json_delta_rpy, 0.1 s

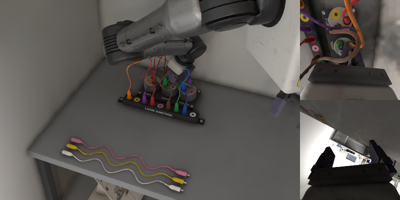R 127 -67 983, -36 61 -71, -31 -79 -53, 94. L 495 155 914, 31 23 -92, 59 -81 0, 11. Base. Camera -582 568 1827, 71 -22 -66, -29 -96 0

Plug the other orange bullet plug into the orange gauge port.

{"left": {"position": {"x": -2.4, "y": -2.1, "z": -0.1}, "grip": 0.00}}
